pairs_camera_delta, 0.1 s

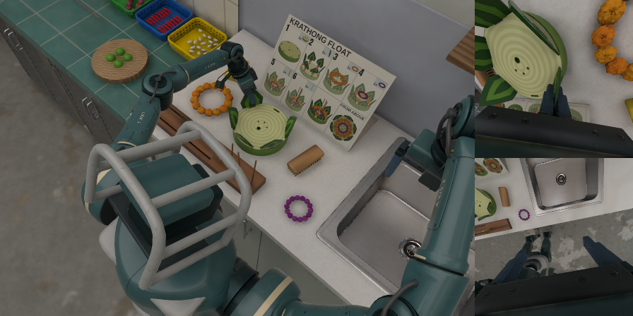R 329 57 724, 0 51 86, 75 57 -34, 110. L 53 -208 1433, 34 63 70, -31 -63 71, 5. Base. Camera 2109, 0 -51 -86

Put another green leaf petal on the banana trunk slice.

L: position x=+0 y=+3 z=+4 grip=-5 | base forward=+0 left=+0 turn_left=+0.0
